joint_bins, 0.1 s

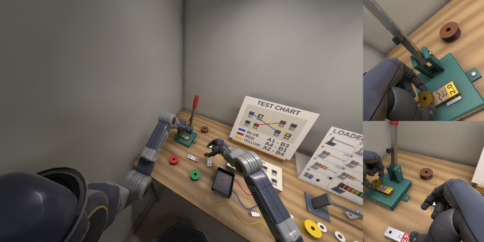R joints 40 27 -71 107 22 -63 58, 494 -3 127, 5 60 -80, 100 -9 0, 26, tips 15 18 124, 15 75 126, 6 43 74, -10 40 66, -22 39 59. L joints 11 34 -16 76 13 -72 -6, 614 176 66, 0 0 -100, -98 20 0, 13, tips 16 -27 125, 15 -67 126, 7 -44 74, -10 -40 66, -21 -39 60. Torso joints 599. Base. Camera 113 25 666, 70 21 -68, 29 -96 0

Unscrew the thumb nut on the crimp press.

128 128 128 128 128 128 128 70 128 128 128 128 128 128 128 128 128 128 128 128 128 128 128 120 126 129 131 104 126 163 0 128 123 126 129 133 126 128 128 127 128 128 127 128 128 127 128 128 128 128
